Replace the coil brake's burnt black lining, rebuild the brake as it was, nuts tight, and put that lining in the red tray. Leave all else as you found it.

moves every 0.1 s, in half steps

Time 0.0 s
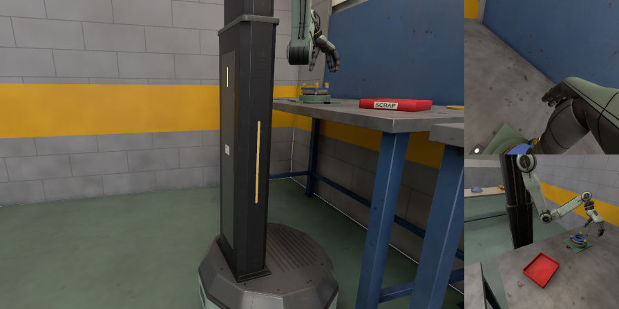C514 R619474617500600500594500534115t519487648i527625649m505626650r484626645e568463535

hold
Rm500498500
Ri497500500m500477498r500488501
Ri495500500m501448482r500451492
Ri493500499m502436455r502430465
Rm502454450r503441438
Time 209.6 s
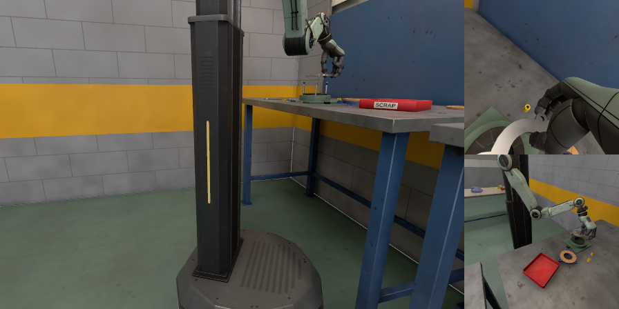C514 R626482599498600500593502537034t519529648i533582649m508584649r487552567e561456514

R562530427500484500500
R564534426500482500500
R564534426500482500500
R564532426500484500500
R560532429500484500500
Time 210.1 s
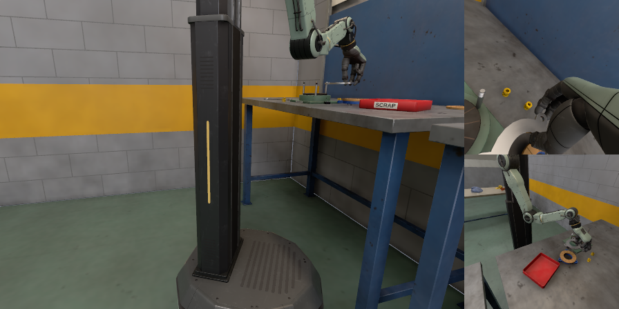C514 R645492579498600500585501552034t519529648i533582649m508584649r487552567e565461500

R551536438500484500500
R537542456500486500500i495481494m500484495
R521542473500488500500
R509534487498492500500
R502524496498496500500
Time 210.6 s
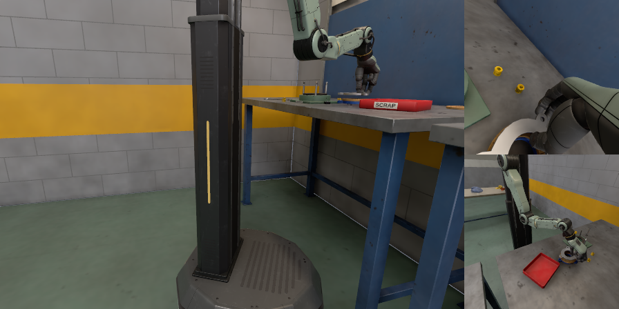C514 R654504568499600500578501563035t519529648i531582649m507584649r487552567e567462494

R500516500
R500512500
R500510500
R500506500
R498502500
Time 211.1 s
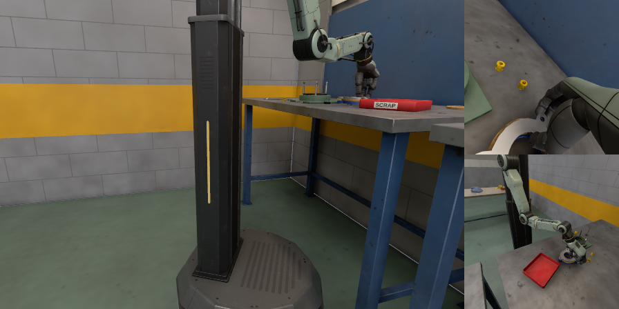C514 R654508568499600500577501563035t519529648i531582649m507584649r487552567e566462494

hold
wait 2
R500500498500500500500t502520495i498490498m501491498
Rt499500500i500499500m500499500
Rt500499500i500501500m500501500
hold
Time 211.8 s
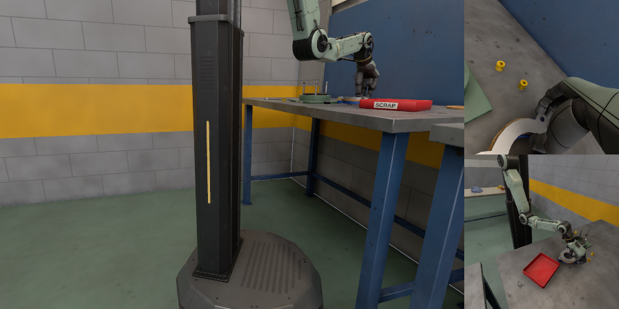C514 R654508568499600500577501563039t519527649i531584650m507586650r487552567e566462494

Rt500500499i499501500m500501500
Rm500501500
Rt500496500i500504500m500505500r500500501
Rt500491500i500509500m501509500r500498505
R500500500t501493501i500510500m501508500r500496508
Rt501497500i500504500m501503500r500497508
R500494500i500499500m501499500r500499507
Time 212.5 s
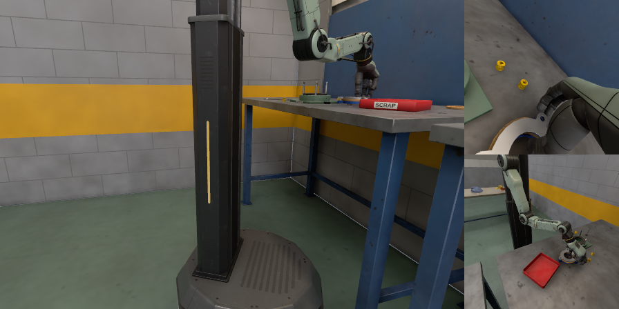C514 R654508568499600500577501563057t519519649i531595650m508595650r487549574e566462494

R500482500t500501500i500497500m500497500r500500505
R500472500t500501500
R500468500
R500478500
R500490500
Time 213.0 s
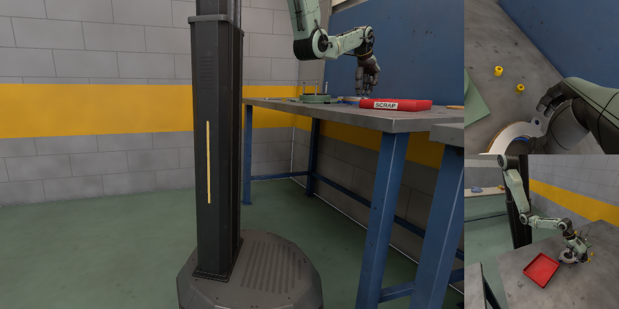C514 R654502568499600500577501563053t519520648i531592650m508592650r487549579e567462494

R500498500
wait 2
Rt500499500i499502500m500499500
Rt500492502i498510502m499489496
Rt500481502i495519502m499470476
Rt501474500i492527499m500463452
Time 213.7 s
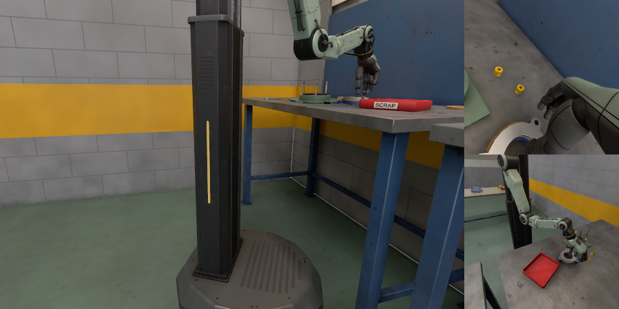C514 R654502568499600500577501563059t519511650i529603652m507577642r487549579e567462494

Rt500476497i493521497m500477454
Rt500485497i494513496m501492468
Ri497504498
Rm501499493
hold
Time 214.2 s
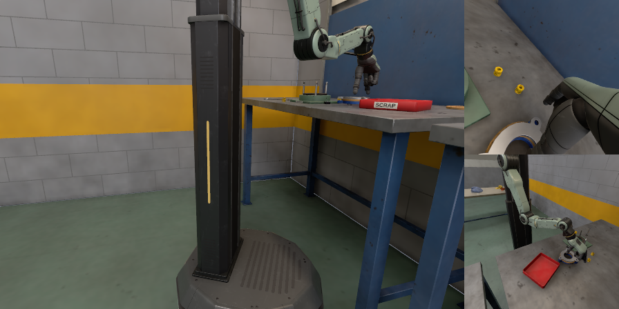C514 R654502568499600500577501563081t519487647i520620650m508553591r487549579e567462494

hold
R491492509500498500500t500503501i499498500
R480482520500494500500t500507501i499495500
R469472532500492498500t500510501i500493500
R462466539500490500500t500510500i500496498
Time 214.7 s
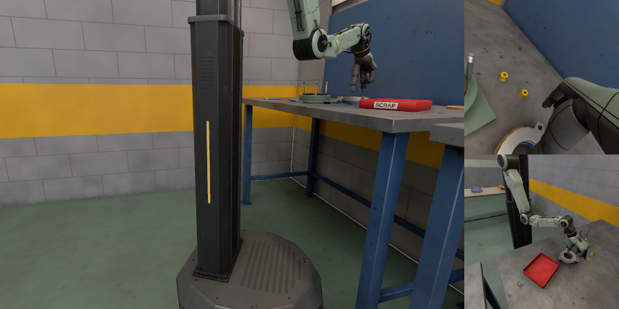C514 R650498572500600500575500566069t520494649i519612652m508553589r487549579e566462496

R457464543500488500500t500510500
R457462545502488500500t500510500i500496499
R455462547500488500500t500510500i500493500
R455460547500486500500t500510496i500490496
R455460545500486500500t500511489i500490490
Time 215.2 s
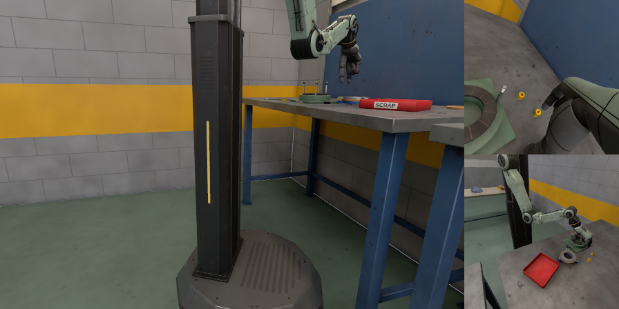C514 R637488585500600500567500575048t520510648i520602649m508553589r487549579e565460501

R455460545500488502500t501510484i501491485
R455462547502488502500i502491485
R455460547502488500500t502504490i502496492
R455460545500488500500t501506495i501496496
R455462545500486500500t500503498i500499500
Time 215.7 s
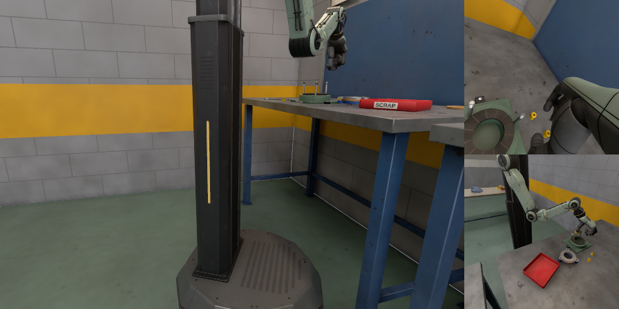C514 R625477598500600501557499582029t522523630i522589631m508553589r487549579e565458509

R455464547500486500500t500509498i501492498m500500497r500500498
R453474550500484502500t500500499i500499499m499500500r500500501
R455500545502480502500t501500500i500496498m500500501r500500501
R460528539502478500500i500502500
R475552525502480500500
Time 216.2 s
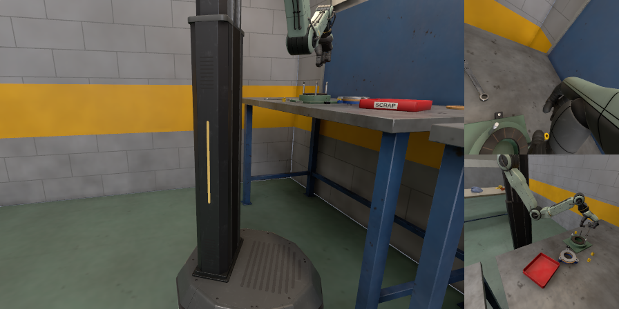C514 R612474611501600501542499591024t522526629i523585629m508553589r487549580e563455515

R489568511502484500500
R498578502502486500500
R500578498502488500500
R500574498502488500500
R500570498502490500500
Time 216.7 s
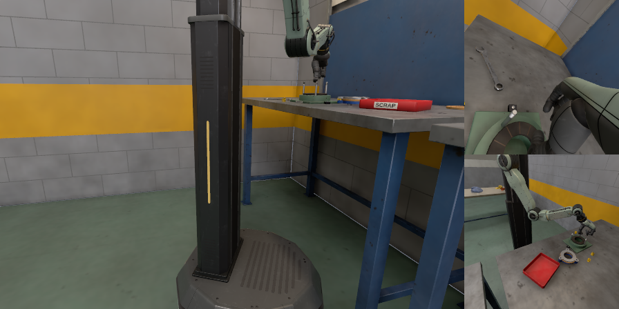C514 R610494613500600501529498596025t522526629i523586630m508553590r487549580e561458511

R502558498502492500500
R502544498502492500500
R500534500
R500526500
R500522498
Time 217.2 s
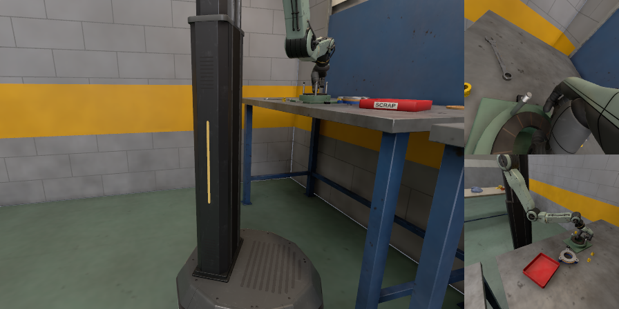C514 R611506613500600502524498597025t522526629i523586630m508553590r487549580e561459509

R500520498
R500514498
R500504500
hold
Ri500501502
Rt500502499i500500501
Rt500505499i500496501
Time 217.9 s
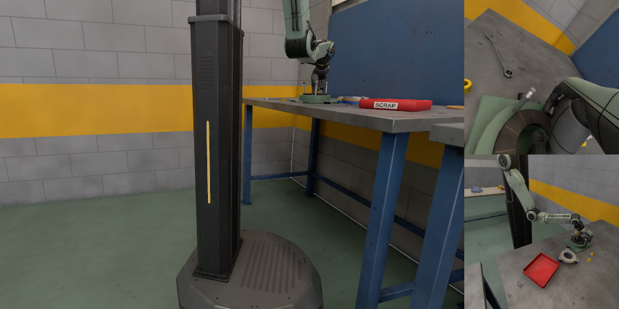C514 R611509613501600503524497597024t522526629i523585630m508553590r487549580e561459509

R500504498498500500500t500505500i500496501
Rt500504500i500496501
Ri501496501
Rt500502500i501496501
Rt500502500i501496501
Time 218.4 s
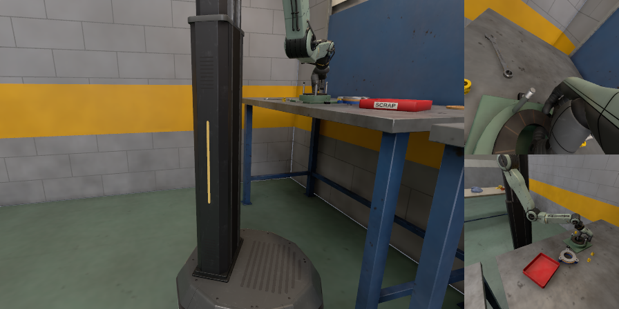C514 R611509613501600503524497597015t523532629i524580630m508553590r487549580e561459509

Rt500503500i500501500
Rt500503500i499502500
Rt500503500
Rt499503500
Rt500499500
Rt500503498i500496499m500500498r500500498
Rt501508496i501491497m500499496r500500496
R500502500t501512495i502488496
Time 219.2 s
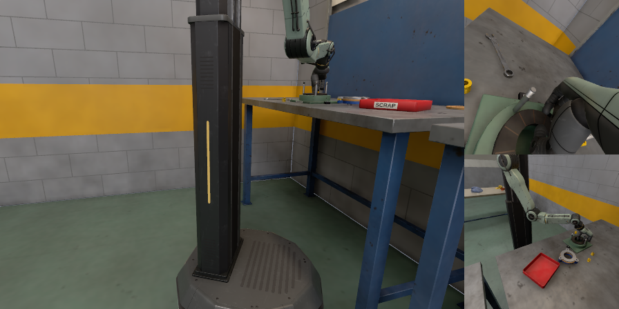C514 R611509613500600503524497597010t522536628i523578629m508552588r487549578e561459509

R500496500498500500500m500500496r500500496
R500490498496500500500t501512495i502489496m500500496r500500497
R500486500496500500500t501512495i502488496m500500496r500500497
R500484500496500500500m500500496r500501497
R500488500t501512495m500500496r500501497
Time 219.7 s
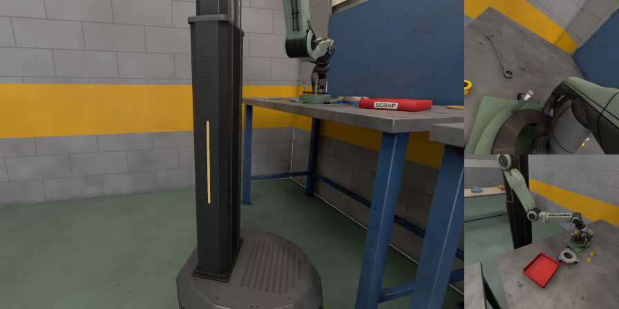C514 R611507612500600500524500597008t523537628i523578630m508552581r487549573e562458510

hold
Ri502487494m500501497r500501497
hold
R500496500
R500490500m500501498r500501498
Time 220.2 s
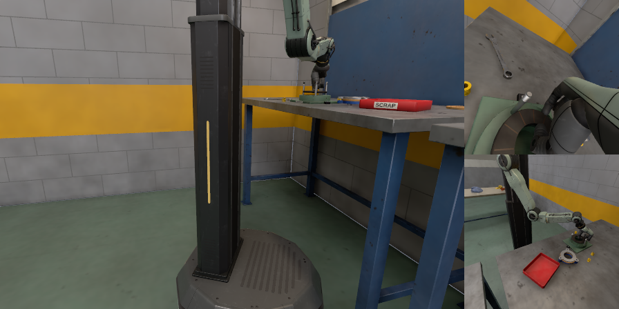C514 R611506613500600500524500597009t523537629i523578630m508553577r487550569e562458510

R500482502
R500474502
R500466500
R500464500
R500464500
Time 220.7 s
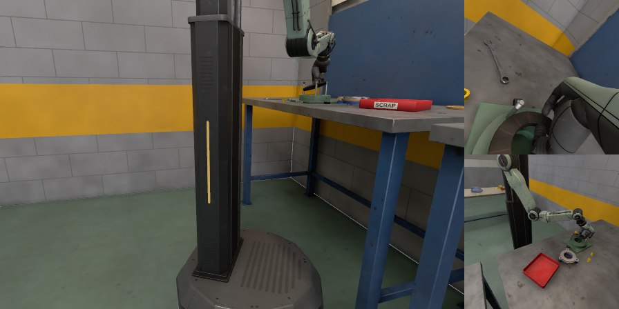C514 R611499613500600500524500597009t523537629i523577630m508554575r487551567e562457511

R500462500
R500462500
R500462500500502500500
R500462498500506500500
R503462490498514502500
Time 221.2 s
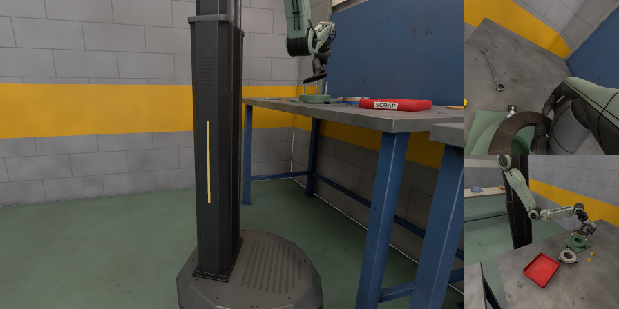C514 R611489613500600500526500597009t523537629i523577630m508554575r487551567e563456513

R510464479500522502500
R521478457500528500500
R531496434498532500500
R537508419500536500500
R540516413500536500500
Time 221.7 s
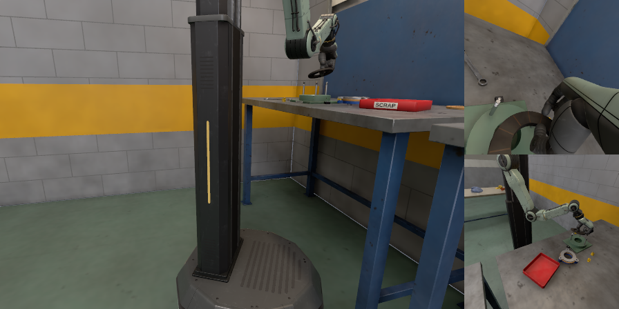C514 R618485599500600501552499586009t523537629i523577630m508554575r487551567e560460505

R542518411498536500500
R542518411498536498500
R542518411498536498500
R542518411500536500500
R542518411500538500500
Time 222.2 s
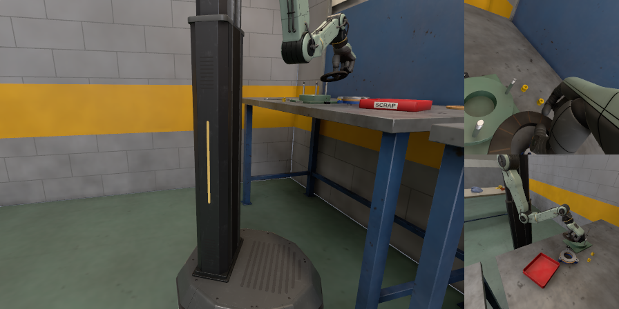C514 R630489574500600501578499563009t523537629i523577630m508554575r487551567e555465492

R542518411498538498500
R542516413498536498500
R540518413498536500500
R542518411498536500500
R542518411498536498500
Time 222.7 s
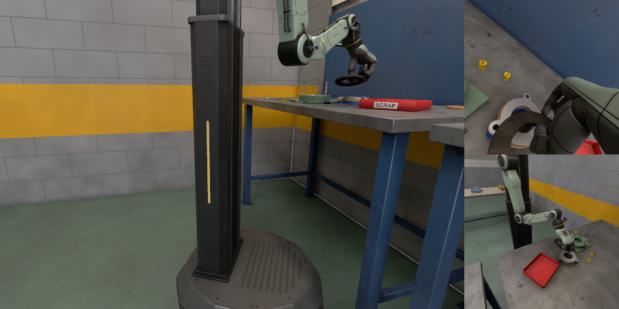C514 R641494549501600501595499531009t523537629i523577630m508554575r487551567e552468483

R542516413498538498500
R542518411498538500500
R542518411498536500500
R542518413498536498500
R543516415498536498500
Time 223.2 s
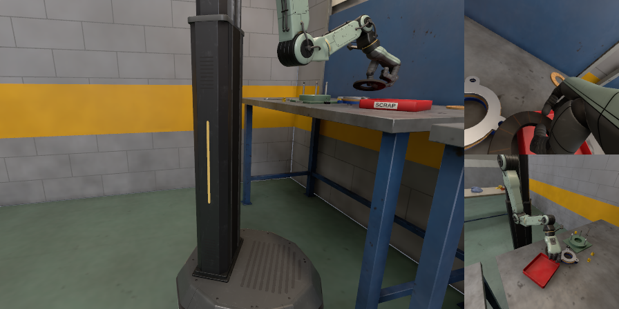C514 R653499524501600501600499496009t523537629i523577630m508554575r487551567e551468479

R541516415498536498500
R536514425498532498500
R531512438498526500500
R525510451498520500500
R516506466498514500500
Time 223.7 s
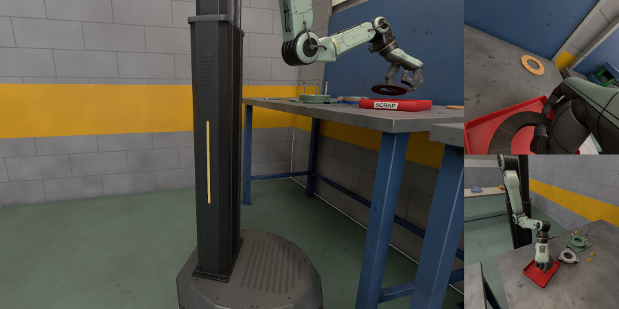C514 R663503505502600500595498468009t523537629i523577630m508554575r487551567e555468478

R508502483500508498500
hold
R500500500498500500500
hold
R500500500
